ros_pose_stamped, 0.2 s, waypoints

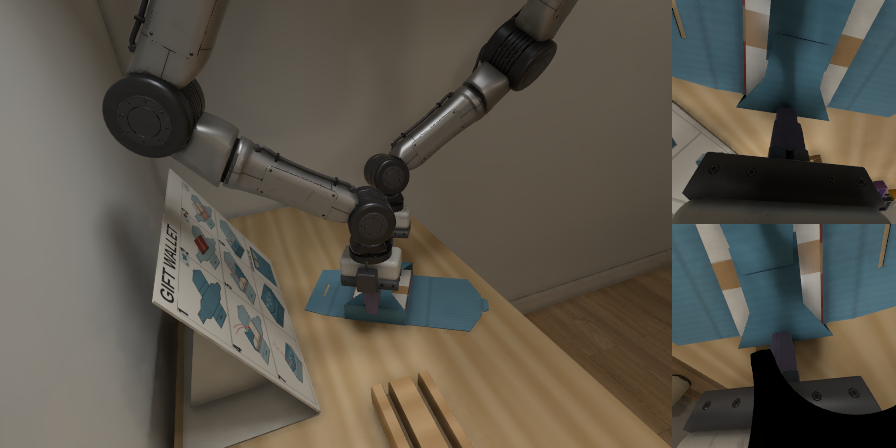R 210 96 42, -15 9 -98, 54 84 0, 0. L 76 182 50, -1 1 -100, -54 -84 0, 0. Base. Camera -428 372 516, 84 -23 -49, -31 -95 -9
right_pose: {position: {x: 0.2101, y: 0.0961, z: 0.0422}, orientation: {x: -0.281, y: -0.956, z: -0.024, w: 0.083}}
right_gripper: {position: 0.0000}
left_pose: {position: {x: 0.0761, y: 0.1821, z: 0.0496}, orientation: {x: -0.959, y: 0.282, z: 0.007, w: 0.004}}
left_gripper: {position: 0.0000}
base: {forward: 0.0000, left: 0.0000, turn_left: 0.000}

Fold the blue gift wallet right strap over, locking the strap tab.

right_pose: {position: {x: 0.2087, y: 0.0946, z: 0.0467}, orientation: {x: -0.283, y: -0.955, z: -0.024, w: 0.083}}
right_gripper: {position: 0.0004}
left_pose: {position: {x: 0.0780, y: 0.1833, z: 0.0546}, orientation: {x: -0.962, y: 0.274, z: 0.007, w: 0.004}}
base: {forward: -0.0001, left: 0.0000, turn_left: 0.000}
